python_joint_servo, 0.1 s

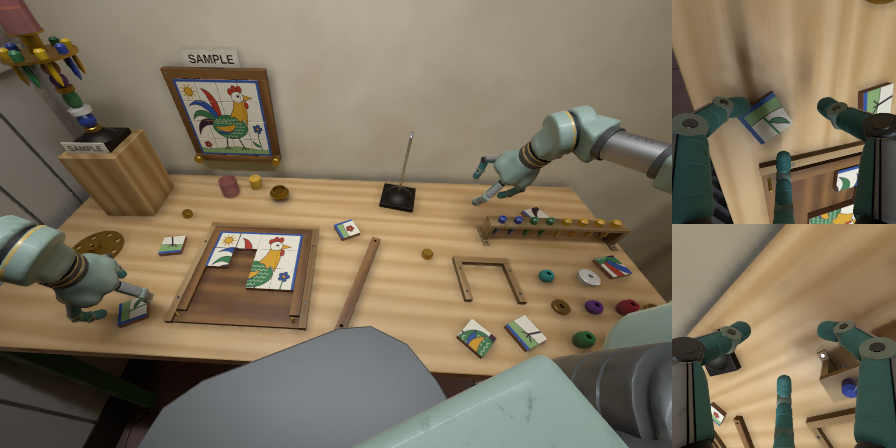R joints 102 84 -112 86 -107 66 -15, 479 -605 98, 41 -1 -91, -91 3 -41, 77, tips 0 -46 147, 40 23 147, -40 23 147. L joints 78 55 -87 111 -141 93 34, 518 286 54, 27 2 -96, 96 6 28, 77, tips 0 46 147, 41 -24 147, -40 -24 147. Torso joints 295. Base. Head -21 47. Camera 99 -30 569, 63 -24 -73, -36 -93 0
right.servo_j([1.785, 1.472, -1.953, 1.497, -1.871, 1.151, -0.258])
right.gripper.move(0.077)
right.move_thumb(0.000, -0.046, 0.147)
right.move_index(0.040, 0.023, 0.147)
right.move_middle(-0.040, 0.023, 0.147)
left.servo_j([1.355, 0.952, -1.526, 1.930, -2.464, 1.615, 0.595])
left.gripper.move(0.077)
left.move_thumb(0.000, 0.046, 0.147)
left.move_index(0.041, -0.024, 0.147)
left.move_middle(-0.040, -0.024, 0.147)
torso.move(0.295)
base.move(0.000, 0.000, 0.000)
head.move(-0.368, 0.820)

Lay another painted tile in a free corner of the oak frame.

right.servo_j([1.719, 1.494, -1.943, 1.256, -1.683, 1.113, -0.566])
right.move_index(0.040, 0.024, 0.146)
right.move_middle(-0.041, 0.024, 0.147)
left.move_index(0.041, -0.024, 0.146)
left.move_middle(-0.039, -0.023, 0.147)
